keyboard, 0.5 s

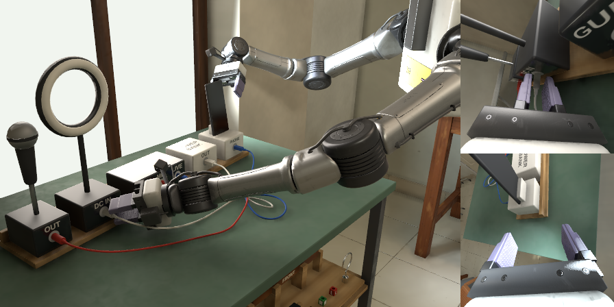R -15 380 1435, -18 65 -74, -86 26 43, 80. L -234 479 850, -97 23 -1, 22 94 25, 22. Base. Camera 529, 0 38 93, 100 0 0

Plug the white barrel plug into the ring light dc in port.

L> d25 r13 w7
